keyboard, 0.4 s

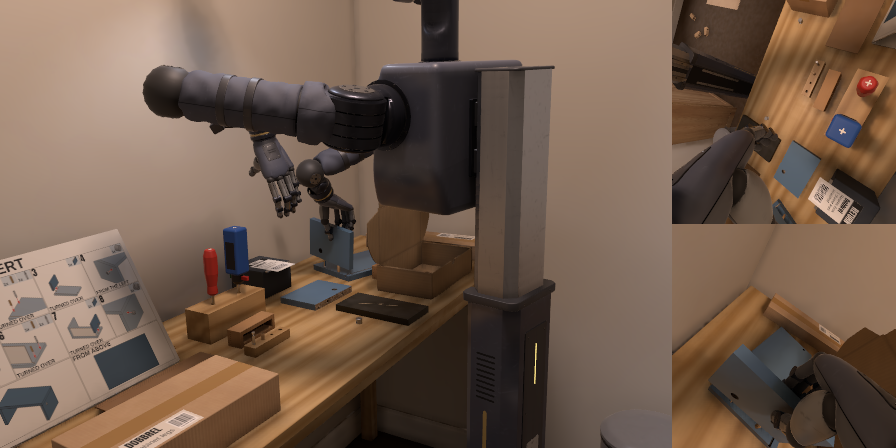R -22 448 1766, 0 100 4, 64 -3 77, 9, tips 15 35 123, 20 60 124, 4 58 124, -12 57 121, -28 58 109. L -173 279 1504, -16 82 55, -52 -55 65, 96, tips 14 27 114, 21 -121 114, 4 -122 116, -12 -122 112, -29 -118 92. Base. Camera 569, -1 23 97, 100 4 0

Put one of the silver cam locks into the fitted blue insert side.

R> a2 r17 w1 x9 index 1 0 -1 ring 0 2 0 L> f1
